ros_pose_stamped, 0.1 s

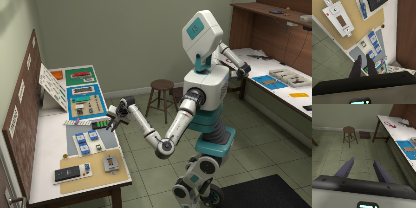R -5 -614 151, 41 -66 -62, -85 -53 0, 76. L 464 426 163, 56 -10 -82, 78 39 49, 19. Base. Camera -365 1521 1035, 39 -79 -47, -90 -44 -1
right_pose: {position: {x: -0.0053, y: -0.6140, z: 0.1512}, orientation: {x: 0.788, y: -0.438, z: 0.380, w: 0.210}}
right_gripper: {position: 0.0759}
left_pose: {position: {x: 0.4638, y: 0.4256, z: 0.1625}, orientation: {x: 0.539, y: 0.789, z: 0.123, w: 0.269}}
left_gripper: {position: 0.0190}
base: {forward: 0.0000, left: 0.0000, turn_left: 0.000}

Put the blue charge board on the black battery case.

left_pose: {position: {x: 0.4644, y: 0.4703, z: 0.1519}, orientation: {x: 0.668, y: 0.676, z: 0.245, w: 0.189}}
